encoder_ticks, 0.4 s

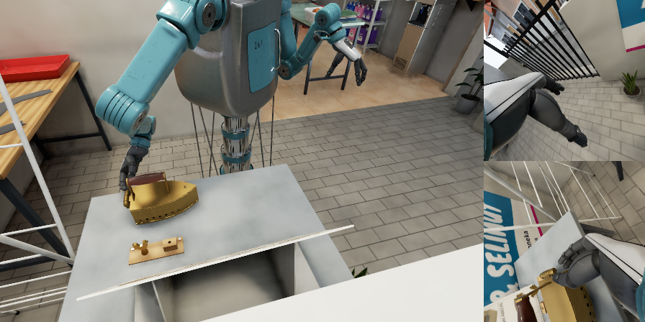R joints -6 58 -117 101 -24 -112 -27, -68 -511 66, 74 -67 -5, -41 -39 -83, 21, tips 15 28 125, 21 65 125, 4 65 125. L joints 13 9 -16 143 0 -115 19, 368 180 241, 0 0 -100, -100 0 0, 96, tips 15 12 123, 21 -106 124, 4 -106 125. Torso joints 422. Base. Camera 514 -799 618, -39 65 -65, 86 51 -1
1974,2710,715,3201,1771,774,1743,21,15,28,125,21,65,125,4,65,125,2196,2148,1864,3677,2051,742,2259,96,15,12,123,21,-106,124,4,-106,125,422,0,0,2048

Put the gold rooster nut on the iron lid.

1953,2698,722,3190,1782,769,1765,21,15,28,124,21,65,125,5,65,125,2196,2148,1863,3677,2051,741,2259,96,15,12,123,21,-106,124,4,-106,125,422,0,0,2065
